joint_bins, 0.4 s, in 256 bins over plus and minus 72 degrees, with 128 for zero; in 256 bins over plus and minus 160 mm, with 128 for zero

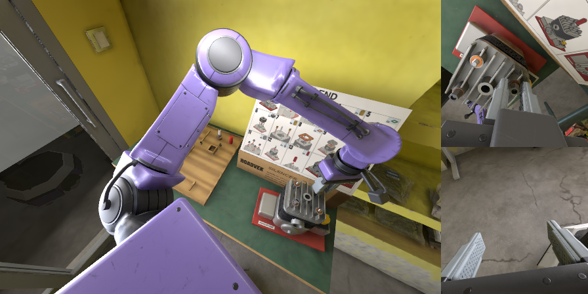R joints 16 26 53 51 -59 -52 36, -101 -287 486, -82 0 -57, 0 100 0, 94. L joints 128 11 54 93 -28 -78 135, 480 13 1031, 0 0 -100, 79 -61 0, 21. Torso joints 778. Base. Head 48 50. Camera 102 57 1490, 43 47 -77, 74 -68 0

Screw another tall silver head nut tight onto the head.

128 128 128 128 128 128 128 255 128 128 128 128 128 128 127 0 128 128 128 128 128 128
